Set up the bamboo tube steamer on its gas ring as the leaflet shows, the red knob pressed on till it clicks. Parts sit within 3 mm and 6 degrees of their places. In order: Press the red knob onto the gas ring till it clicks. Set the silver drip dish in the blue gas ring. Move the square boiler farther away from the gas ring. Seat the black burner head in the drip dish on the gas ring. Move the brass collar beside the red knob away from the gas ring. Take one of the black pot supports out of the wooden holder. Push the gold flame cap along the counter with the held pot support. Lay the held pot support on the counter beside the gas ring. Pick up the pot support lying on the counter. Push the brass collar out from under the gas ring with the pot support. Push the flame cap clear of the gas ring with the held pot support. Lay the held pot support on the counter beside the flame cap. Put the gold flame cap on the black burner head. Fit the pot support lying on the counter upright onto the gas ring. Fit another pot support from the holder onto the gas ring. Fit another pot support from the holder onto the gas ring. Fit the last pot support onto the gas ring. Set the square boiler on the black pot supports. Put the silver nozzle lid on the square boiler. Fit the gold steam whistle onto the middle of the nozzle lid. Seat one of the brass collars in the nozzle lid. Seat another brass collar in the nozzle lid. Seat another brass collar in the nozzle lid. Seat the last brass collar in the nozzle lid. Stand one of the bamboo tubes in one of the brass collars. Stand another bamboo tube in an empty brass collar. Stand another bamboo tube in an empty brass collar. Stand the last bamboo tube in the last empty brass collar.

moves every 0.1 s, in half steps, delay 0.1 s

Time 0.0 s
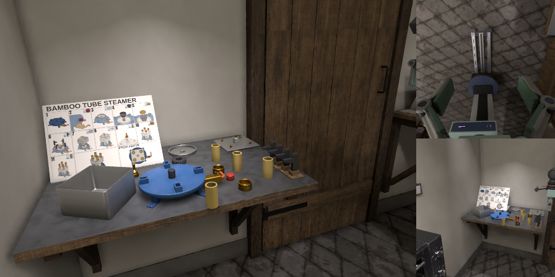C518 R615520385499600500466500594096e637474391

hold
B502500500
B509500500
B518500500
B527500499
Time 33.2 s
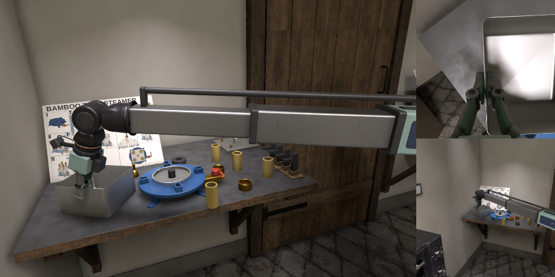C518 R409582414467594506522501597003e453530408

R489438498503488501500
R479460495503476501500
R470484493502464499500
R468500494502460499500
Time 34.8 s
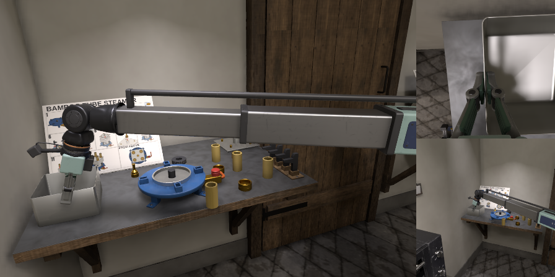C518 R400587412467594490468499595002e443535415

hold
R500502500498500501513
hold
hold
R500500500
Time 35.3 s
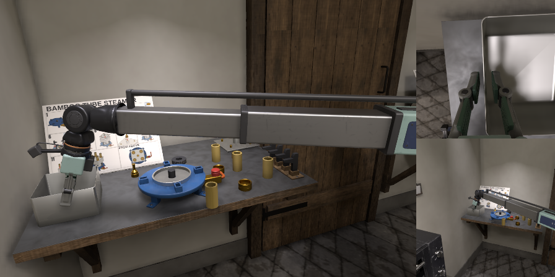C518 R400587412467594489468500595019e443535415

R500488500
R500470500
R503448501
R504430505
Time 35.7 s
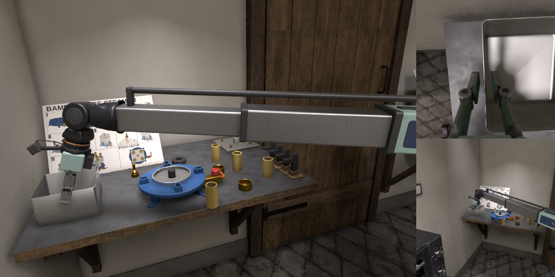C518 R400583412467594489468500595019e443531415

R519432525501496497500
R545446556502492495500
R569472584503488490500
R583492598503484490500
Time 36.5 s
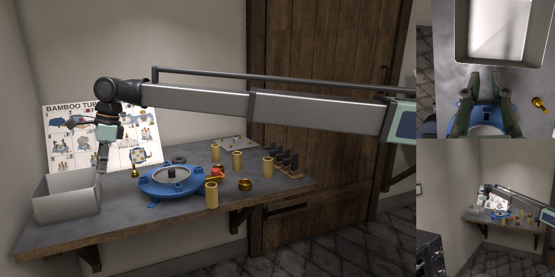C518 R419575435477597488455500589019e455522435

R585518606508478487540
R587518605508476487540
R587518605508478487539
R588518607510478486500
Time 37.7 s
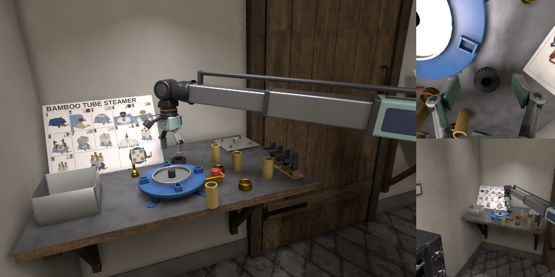C518 R463584489499600499426500568080e485529478

R522520528501496497500
hold
hold
hold
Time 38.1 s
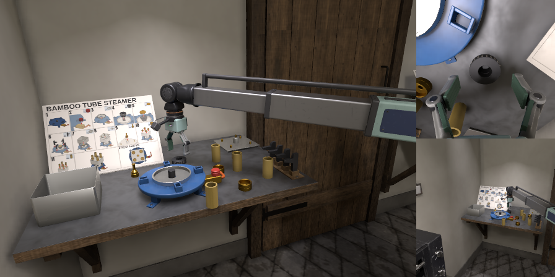C518 R467588494500600499425500566080e489532483

R502514499503500501500
R502530499
R502542499
R500546500
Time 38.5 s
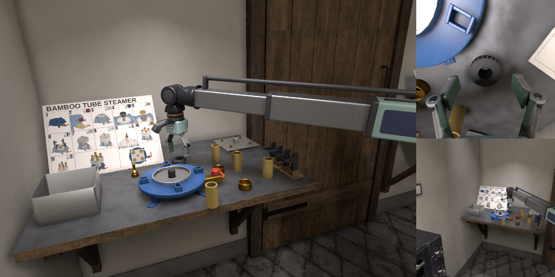C518 R467591494500600501425499566080e489536483

R500540500
R500532500
hold
R500508500
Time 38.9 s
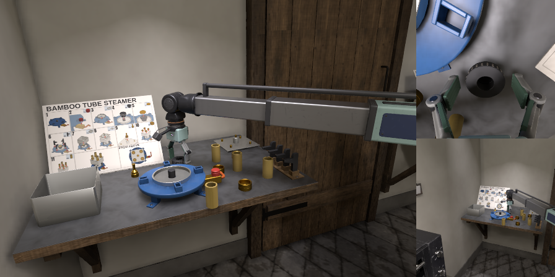C518 R467597494500600501425499566080e489541483

hold
R500502500500500500460
R500500500500500500460
R500500500500500500460
hold
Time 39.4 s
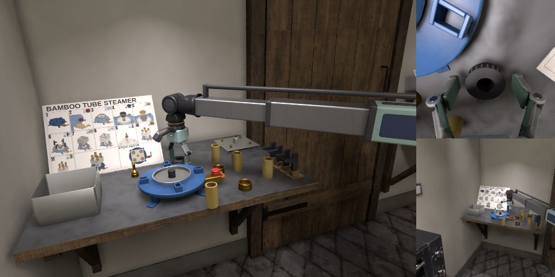C518 R467598494500600501425499566075e489541483

R500500500500500500460
R500500500500500500490
R500500500500500500490
R500500500500500500490
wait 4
R499484498
R501464496
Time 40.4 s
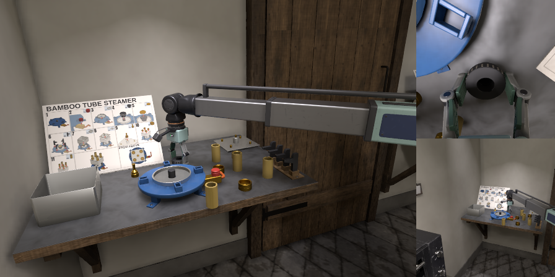C518 R467598494500600501425499566057e489541483

R500434481
R499416460
R498414433
R497424410
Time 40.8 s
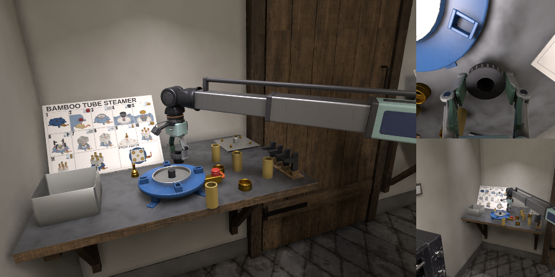C518 R467587490500600500425499566057e489530477

R497438393
R496452385
R496464383
R496474385
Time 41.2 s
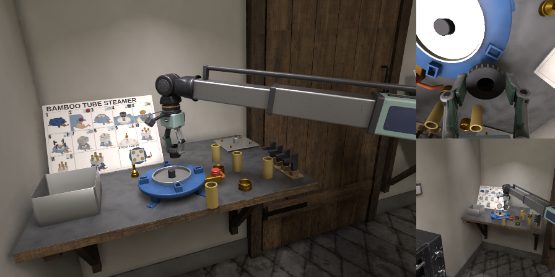C518 R466578474500600501425499566057e489524465

R496488398497500499500
R497500417
R498514446
R498522471
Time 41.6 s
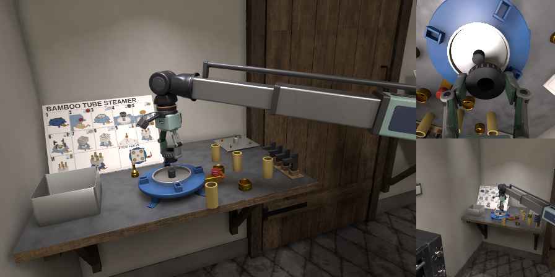C518 R465575455500600500425500566057e489522447

R501518489
hold
hold
hold
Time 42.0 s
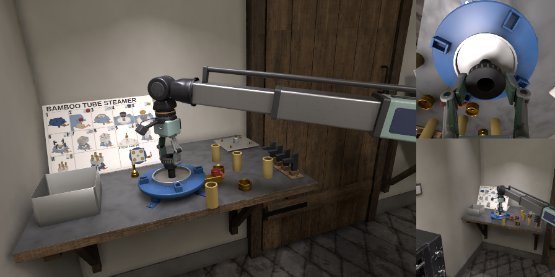C518 R465578452500600500425500566057e489524446

hold
R501506502
R503514501
R503520501
R502522499
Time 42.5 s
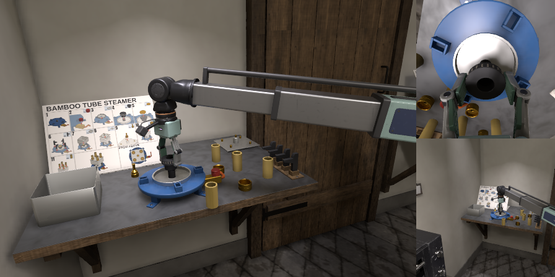C518 R465580453500600500425500566057e489525446

R500522500
R500524500
R500522500
R500518500
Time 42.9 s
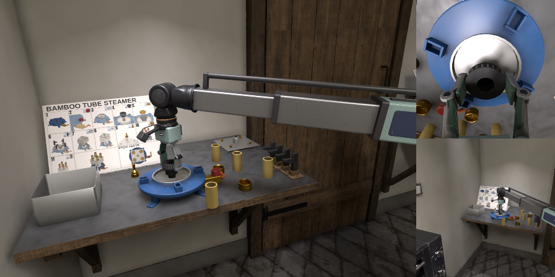C518 R465584453500600500425500566057e489529446

R500510500
R500504500
hold
hold
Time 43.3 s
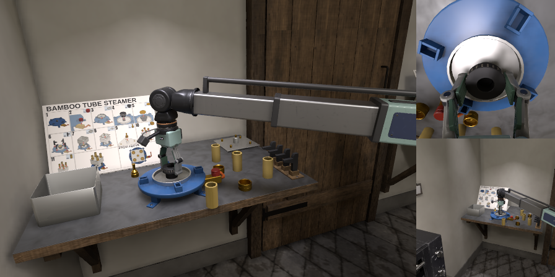C518 R465587453500600500425500566057e489532446

R500500500500500500517
hold
hold
hold
hold
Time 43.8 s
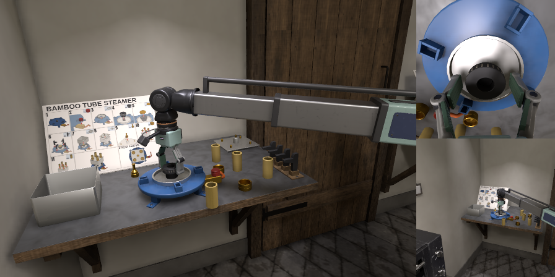C518 R465587453500600500425500566074e489532446

hold
R500490500
R500474500
R513460506500498500500
R532460521500496500500
R560472539500492500500
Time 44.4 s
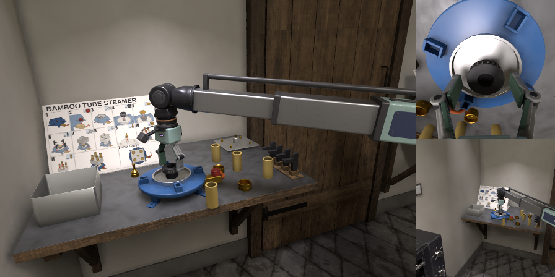C518 R466583453500600500425500566074e489529446

R584488554500486500500
R599504561500480500492
R606514567500478500500
R606520567500478500500
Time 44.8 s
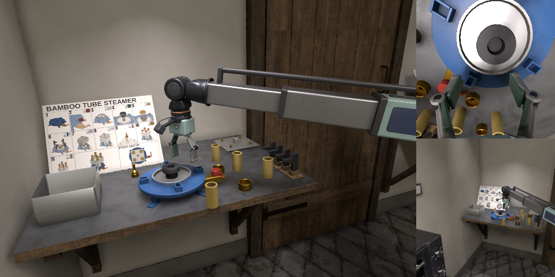C518 R481580462500600500419500558074e506527455

R604524568500478500500
R595530560502480499500
R581534550502484499500
R559536537502488499500
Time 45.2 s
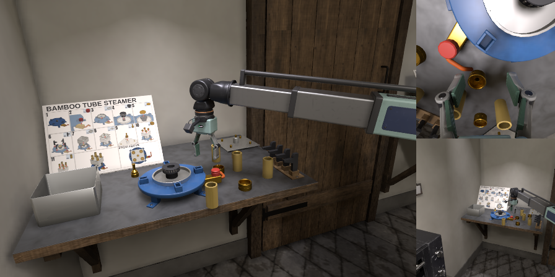C518 R498585474500600500412500548066e522531464

R536534524
R517528513
hold
hold
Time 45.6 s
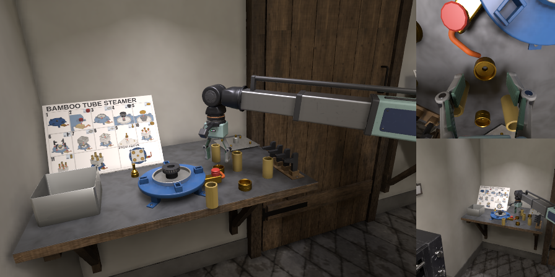C518 R504590478500600500410500544066e527536466

hold
R501514502
R503528501
R503540501
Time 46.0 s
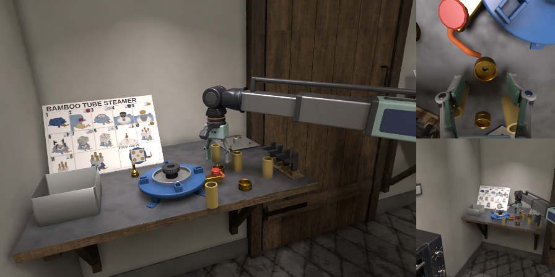C518 R505592478500600500410500544066e527537466

R501542502
R501536502
R500528500
R500516500
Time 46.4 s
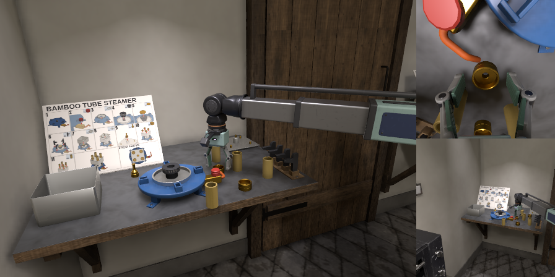C518 R505598478500600500410500544066e527542466

hold
hold
R500500500498500501460
R500500500497500499460
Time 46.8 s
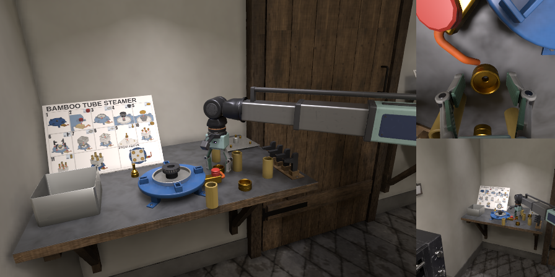C518 R505600478500600500410500544066e527544466

R500500500499500498460
hold
R500500500500500500460
R500500500500500500490
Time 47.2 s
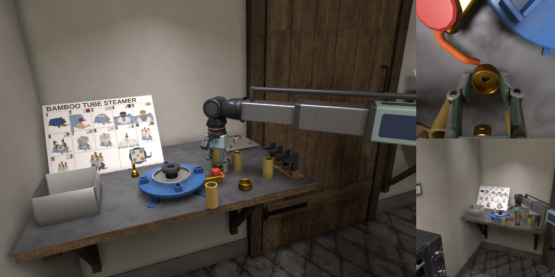C518 R505600478500600500410500544043e527544467

R500500500500500500490
R500500500500500500490
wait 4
R499498504
R496494508
R496476508
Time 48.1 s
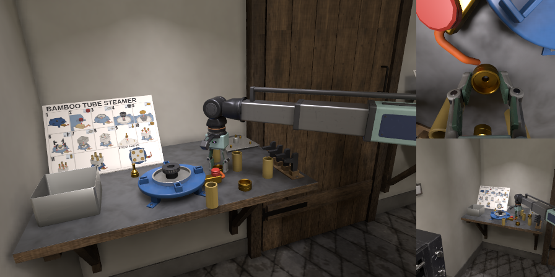C518 R505600478500600500410501544043e527544467

R503458501
R521448487
R544450468
R570470446
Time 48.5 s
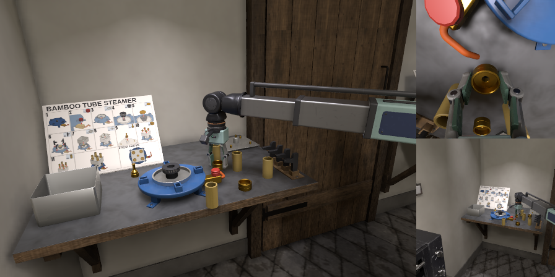C518 R506593478500600500410500544043e529537466

R585494433
R575524440
R553544458500500500500
R528550478
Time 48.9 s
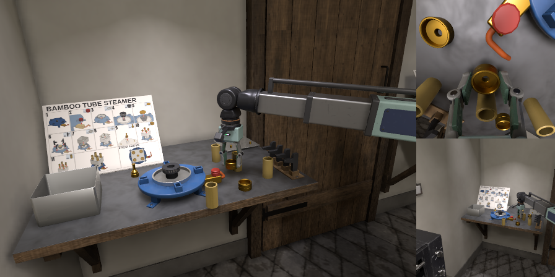C518 R518592469500600500410500544043e540537458

R511542490
R503526497
hold
hold
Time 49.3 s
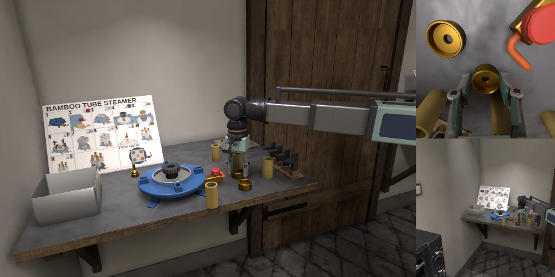C518 R522600466500600500410500544043e544544455

hold
R500500500500500500517
hold
hold
hold
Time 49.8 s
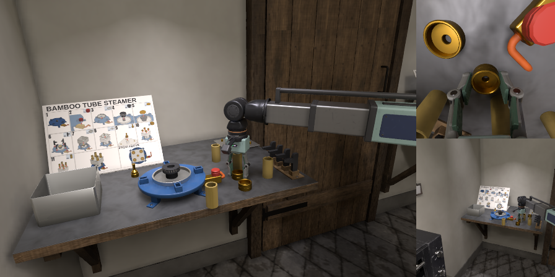C518 R522600466500600500410500544054e544544455

R500498500
R500480500
R500458500
R504436501500506500500
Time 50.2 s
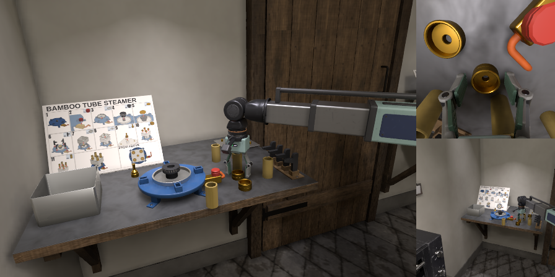C518 R522598466500600500410500544060e544541455

R511424501500516500500
R519430500500528500500
R523440498500538500500
R527456499500544500500
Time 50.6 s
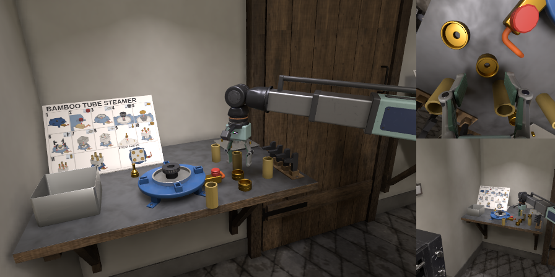C518 R523587466500600500414500551060e545533455

R529464498500548500500
R532470500500548500500
R534474499500548500500
R535478498500548500500
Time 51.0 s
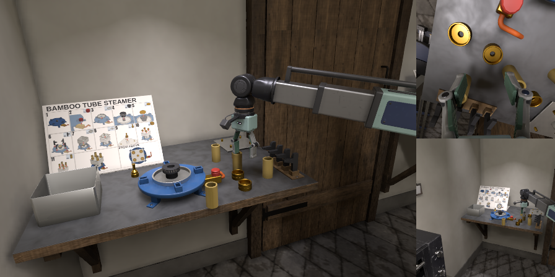C518 R528580466500600500431500573060e550527454

R535482498500548500500
R535484498500548500500
R534488499500548500474
R534490499499548498500
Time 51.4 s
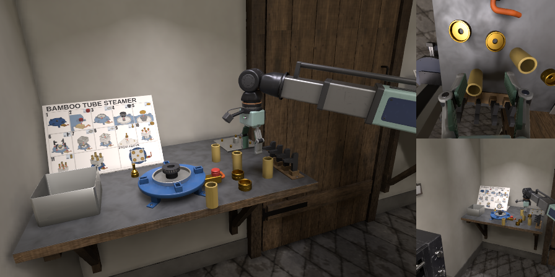C518 R534577465499600500455500589060e556524454

R534492499499548498500
R535492498500546500500
R535494498500546500500
R535494498500548500500
